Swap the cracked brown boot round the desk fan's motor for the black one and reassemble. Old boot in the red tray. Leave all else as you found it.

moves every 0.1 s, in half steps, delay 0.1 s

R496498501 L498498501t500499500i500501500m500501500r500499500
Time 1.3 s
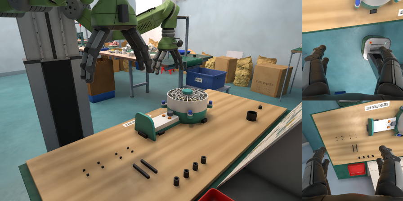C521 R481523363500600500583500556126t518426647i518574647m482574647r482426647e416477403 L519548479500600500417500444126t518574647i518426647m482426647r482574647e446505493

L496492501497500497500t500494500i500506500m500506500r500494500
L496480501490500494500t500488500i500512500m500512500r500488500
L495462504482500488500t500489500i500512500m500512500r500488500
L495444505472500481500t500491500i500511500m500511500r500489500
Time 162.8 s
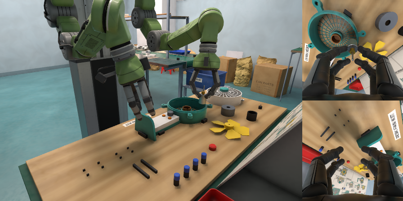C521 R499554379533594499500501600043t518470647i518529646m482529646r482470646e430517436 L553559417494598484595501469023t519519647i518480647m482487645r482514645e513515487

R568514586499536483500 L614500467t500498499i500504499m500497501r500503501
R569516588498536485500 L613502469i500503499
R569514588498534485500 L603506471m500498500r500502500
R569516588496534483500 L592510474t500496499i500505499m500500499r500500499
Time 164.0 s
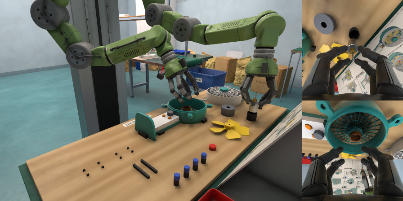C521 R536562424545582465560501580043t518470647i518529646m482529646r482470646e432525444 L590563406494598483595500469023t519519647i518480647m482486645r482514645e538503470

R502500507 Lt500498499
R500500506 L497498500i500503499m500498500r500502500
Li500503499
Lm500498500r500501500
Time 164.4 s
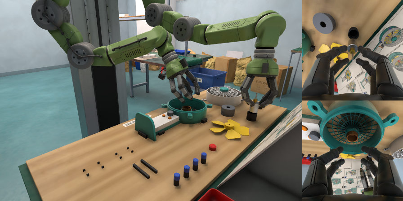C521 R537563425545582465561500579043t518470647i518529646m482529646r482470646e432525444 L590563406495598483595500469024t519519647i518479647m482484646r482517646e538503470

Lt500496499i500505499m500501500r500499500
R499498502 Lt500495498i500507497m500503499r500497499
Lt500494498i500508497m500505499r500495499
Lr500497499
Lt500495499m500502500
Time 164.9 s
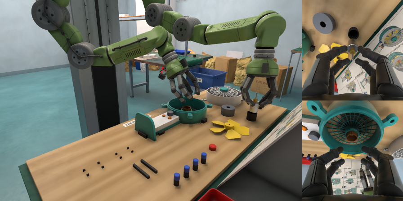C521 R537563425545582465561500579043t518470647i518529646m482529646r482470646e432525444 L591563406495598483595500469023t519519647i518480646m482487645r482514645e538503470

Lt500496499i500506499m500499500r500501500
Lt500497499i500505499m500498501r500502501
Li500504499m500497501r500503501
Li500504499m500497501
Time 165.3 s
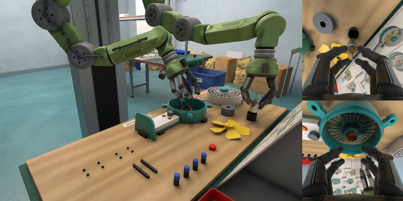C521 R537563425545582465561500579043t518470647i518529646m482529646r482470646e432525444 L590563406495598483595500469023t519519647i518480647m482485646r482516645e538503470

Lt500498499i500503499
Lr500502500
R496498499 Lm500499500
Lt500496499i500505499m500501500r500499500
Lt500494498i500508497m500504498r500496499
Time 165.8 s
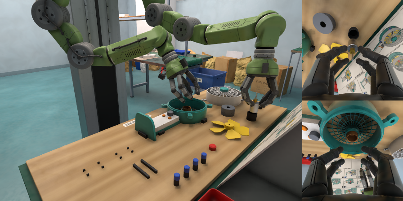C521 R536562425545582465561500579043t518470647i518529646m482529646r482470646e432525444 L590563406495598483595500469024t519519647i518479647m482484646r482517645e538503470

Lt500493498i500510497m500506498r500494498
Lt500494498i500509497m500504499r500496499
Lt500495499i500507498m500500501r500499500
Lt500496499i500505499m500497501r500502501
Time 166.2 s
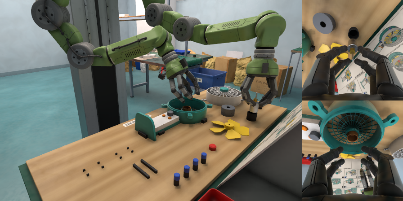C521 R536562425545582465561500579043t518470647i518529646m482529646r482470646e432525444 L590563406495598483595500469023t519519647i518480646m482488645r482512644e538503470

Lt500497499r500503501
Li500504499m500497501r500504501
Lt500498499i500504499m500497501
R499502502 L497498503i500503499r500503501
R500508500 L499498507
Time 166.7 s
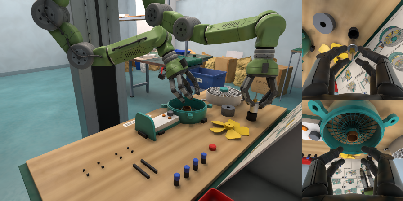C521 R536562425545582465561500579043t518470647i518529646m482529646r482470646e432525444 L590563406495598483595500469024t519519647i518480647m482484646r482516645e538503470

R498518499 L504502514t500497499i500504499r500501500
R498528499501502498500 L507504519t500496499i500506498m500502499r500498499
R500532500 L507506519500498500500r500497499
R500530500 L507506514500494500500t500495499i500507498m500503499
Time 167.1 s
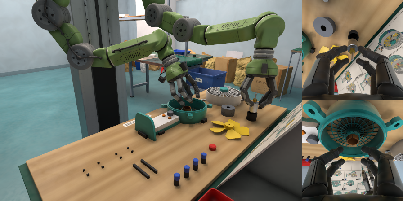C521 R537568425545582465562500579043t518470647i518529646m482529646r482470646e432526444 L592564409495598483595500469023t519519647i518480647m482484646r482516645e538504472

R497526500t500505500i500495500m500496500r500505500 L503508508500490500500
R497516500 L500506503500486500500t500496499i500506499m500501500
R499506502t500505500i500495500m500496500 L499504502500482500500t500497499i500505499m500499501r500501501
R499500502t500504500i500496500m500496500r500505500 L500502500501476498500i500504499m500498501r500502501
